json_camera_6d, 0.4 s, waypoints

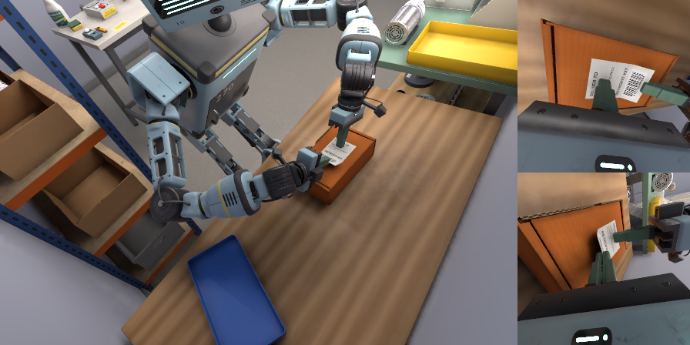R 194 -34 838, 69 -27 67, 16 -85 -50, 0. L 252 -90 876, -2 78 63, -72 43 -55, 0. Base. Camera 776, -20 -59 -78
{"right": {"position": [0.194, -0.034, 0.838], "rotation": [-0.701, -0.458, 0.546, 0.162, -0.848, -0.504], "gripper": 0.000}, "left": {"position": [0.252, -0.090, 0.876], "rotation": [0.697, 0.458, -0.551, -0.717, 0.429, -0.550], "gripper": 0.000}, "base": [0.000, 0.000, 0.000]}

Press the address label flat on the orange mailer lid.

{"right": {"position": [0.194, -0.034, 0.837], "rotation": [-0.704, -0.462, 0.540, 0.164, -0.845, -0.509], "gripper": 0.014}, "left": {"position": [0.254, -0.086, 0.884], "rotation": [0.698, 0.461, -0.548, -0.716, 0.434, -0.547], "gripper": 0.000}, "base": [0.000, 0.000, 0.000]}
